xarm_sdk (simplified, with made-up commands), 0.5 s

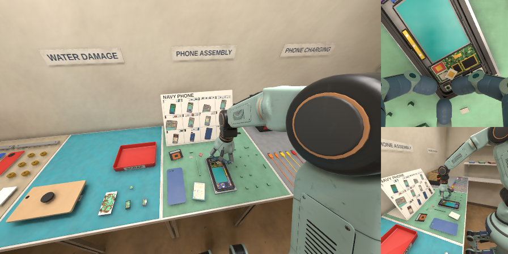R 425 -18 40, 0 0 -100, 87 49 0, 20, tips 0 -18 132, 15 9 133, -16 9 132. Base. Camera 64 196 576, 76 -12 -64, -16 -99 0
arm.set_servo_cartesian([424.8, -18.1, 40.4, -179.9, -0.1, 119.3])
arm.set_gripper_position(118)
arm.move_thumb(0.0, -18.0, 132.5)
arm.move_index(15.3, 8.8, 132.9)
arm.move_middle(-15.7, 8.6, 132.4)
base.move(0.0, 0.0, 0.0)

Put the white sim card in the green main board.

arm.set_servo_cartesian([425.1, -18.2, 44.5, -179.9, -0.1, 119.3])
arm.set_gripper_position(79)
arm.move_thumb(0.0, -9.0, 135.5)
arm.move_index(12.3, 7.8, 135.9)
arm.move_middle(-12.7, 6.6, 134.4)
base.move(-0.2, -0.2, 0.0)
